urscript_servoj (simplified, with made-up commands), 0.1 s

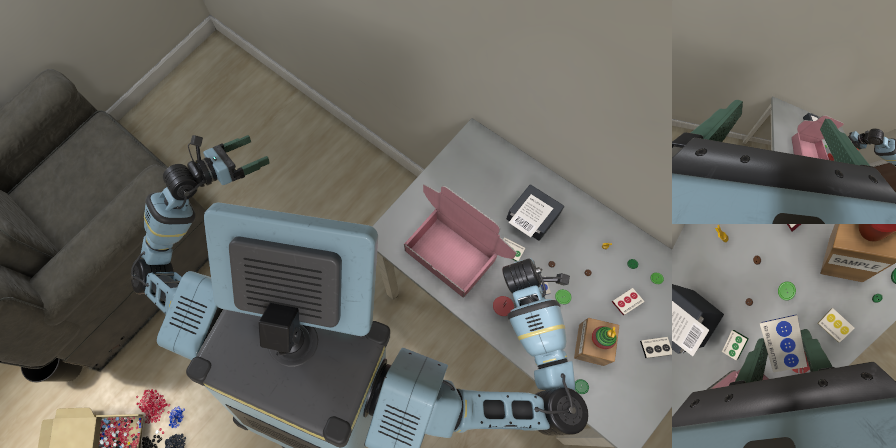R joints 45 65 -40 111 49 -92 -87, 436 -445 154, 22 -27 -94, -85 -53 -4, 47. L joints 20 54 21 125 -94 58 10, 461 341 431, 78 -58 -25, -48 -80 35, 110. Torso joints 500. Base. Camera -31 -306 1689, 27 27 -92, 38 -91 -15
right: servoj([0.7807, 1.1326, -0.6998, 1.9407, 0.8487, -1.6098, -1.5137])
right: rq_move(147)
left: servoj([0.3536, 0.9499, 0.3597, 2.1786, -1.6333, 1.0159, 0.1790])
left: rq_move(0)
set_torso([0.500])
set_base([0.000, 0.000, 0.0000])

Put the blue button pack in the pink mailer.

right: servoj([0.7660, 1.0810, -0.7578, 2.0394, 0.7699, -1.6167, -1.5125])
right: rq_move(160)
left: servoj([0.3546, 0.9503, 0.3587, 2.1782, -1.6336, 1.0157, 0.1794])
set_base([0.000, 0.000, 0.0002])
